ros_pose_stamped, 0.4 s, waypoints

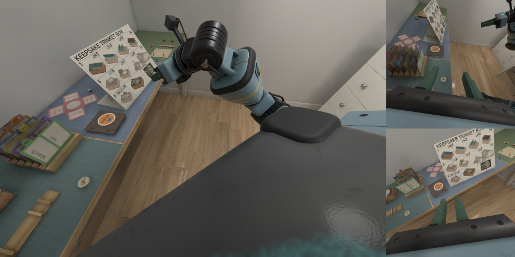R 555 -175 287, 75 34 -57, 42 -91 0, 20. L 447 299 325, 48 -69 -54, -82 -57 1, 57. Base. Head -34 53. Camera 161 -42 534, 50 -34 -80, -56 -83 0
right_pose: {position: {x: 0.5550, y: -0.1747, z: 0.2870}, orientation: {x: -0.866, y: -0.188, z: -0.453, w: 0.100}}
right_gripper: {position: 0.0198}
left_pose: {position: {x: 0.4475, y: 0.2993, z: 0.3254}, orientation: {x: 0.780, y: -0.405, z: 0.422, w: 0.224}}
left_gripper: {position: 0.0575}
base: {forward: 0.0000, left: 0.0000, turn_left: 0.000}
head: {pan: -0.599, tilt: 0.920}

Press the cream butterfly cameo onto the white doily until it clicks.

right_pose: {position: {x: 0.5548, y: -0.1750, z: 0.2871}, orientation: {x: -0.866, y: -0.188, z: -0.453, w: 0.100}}
left_pose: {position: {x: 0.4765, y: 0.2652, z: 0.2690}, orientation: {x: 0.781, y: -0.467, z: 0.354, w: 0.214}}
head: {pan: -0.598, tilt: 0.920}
